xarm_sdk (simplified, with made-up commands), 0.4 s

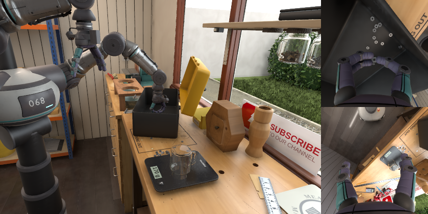R 324 23 357, 0 0 -100, 0 100 0, 83, tips 0 -50 96, 8 49 97, -8 49 97. L 337 393 100, 1 0 -100, -51 -86 0, 4, tips 0 8 85, 8 -7 85, -8 -7 85. Camera 722 -346 462, -42 83 -37, 89 46 3
right.set_servo_cartesian([324.5, 22.8, 357.3, 180.0, 0.0, -179.9])
right.set_gripper_position(850)
right.move_thumb(0.0, -49.8, 96.1)
right.move_index(7.6, 49.0, 96.9)
right.move_middle(-7.6, 49.0, 96.9)
left.set_servo_cartesian([337.0, 393.2, 99.6, -179.9, -0.3, -30.6])
left.set_gripper_position(38)
left.move_thumb(0.0, 8.0, 85.0)
left.move_index(7.6, -6.8, 84.6)
left.move_middle(-7.6, -7.5, 85.5)

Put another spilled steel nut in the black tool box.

left.set_servo_cartesian([337.3, 393.4, 103.2, -179.9, -0.4, -30.6])
left.set_gripper_position(95)
left.move_thumb(0.0, 11.3, 82.5)
left.move_index(7.6, -11.8, 84.6)
left.move_middle(-7.6, -8.7, 82.4)
